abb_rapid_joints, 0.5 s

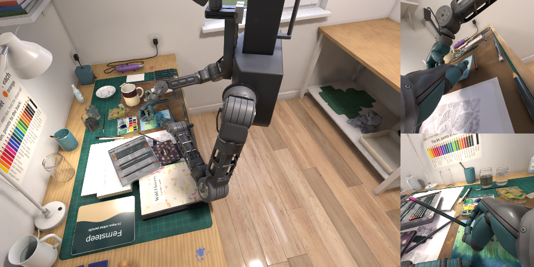R joints 31 26 -44 85 70 -45 20, 559 -3 780, -24 67 -70, 95 33 -1, 0, tips 17 38 105, 19 53 108, 7 45 63, -10 43 56. L joints 8 29 -48 115 14 -46 14, 424 -3 726, 19 -18 -97, -71 66 -26, 21, tips 55 -104 75, 24 -134 108, 5 -146 109, -15 -135 107. Torso joints 369. Base. Camera 23 804 1678, 18 -64 -75, -98 -22 -5
T_ROB_R: MoveAbsJ [30.5,25.6,-43.6,85.5,69.9,-45.2,20.5], vmax, fine, tool0;
T_ROB_R: g_MoveTo 0.0;
T_ROB_R: Set_thumb [16.9,37.6,105.1];
T_ROB_R: Set_index [19.0,53.1,107.7];
T_ROB_R: Set_middle [6.8,44.5,62.8];
T_ROB_R: Set_ring [-10.0,42.6,55.7];
T_ROB_L: MoveAbsJ [7.8,29.0,-48.0,114.5,14.4,-45.8,13.7], vmax, fine, tool0;
T_ROB_L: g_MoveTo 21.2;
T_ROB_L: Set_thumb [55.0,-103.8,75.1];
T_ROB_L: Set_index [24.3,-133.6,107.6];
T_ROB_L: Set_middle [4.7,-146.3,109.1];
T_ROB_L: Set_ring [-15.4,-135.4,107.0];
Set_torso [368.9];
Set_base [0.0,0.0,0.0];

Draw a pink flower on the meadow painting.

T_ROB_R: MoveAbsJ [30.2,25.4,-43.8,85.2,69.8,-44.8,20.1], vmax, fine, tool0;
T_ROB_R: Set_thumb [20.4,52.6,95.8];
T_ROB_R: Set_index [22.7,37.7,96.6];
T_ROB_R: Set_ring [-10.0,42.7,55.7];
T_ROB_L: MoveAbsJ [8.5,28.5,-48.7,113.5,15.2,-48.7,13.6], vmax, fine, tool0;
T_ROB_L: g_MoveTo 6.0;
T_ROB_L: Set_thumb [55.0,-103.9,75.1];
T_ROB_L: Set_index [24.3,-124.3,115.0];
T_ROB_L: Set_middle [4.4,-144.2,111.0];
T_ROB_L: Set_ring [-15.4,-131.6,110.1];
